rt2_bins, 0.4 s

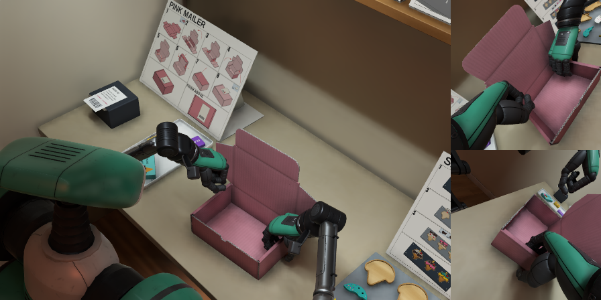R 538 -115 32, -1 0 -100, -6 100 0, 33, tips 15 23 125, 21 71 126, 4 71 125, -13 72 122, -28 73 109. L 513 84 140, -1 -1 -100, -93 38 0, 0, tips 35 -65 102, 20 -42 63, 5 -40 64, -10 -37 58, -22 -38 54. Base. Camera -252 -645 1250, 55 49 -68, 67 -74 0

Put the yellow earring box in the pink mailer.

0 127 128 128 128 128 128 168 128 128 128 128 128 128 128 128 128 128 128 128 128 128 128 128 128 128 128 128 128 255 128 128 128 128 128 128 128 128 128 128 128 128 128 128 128 128 128 128
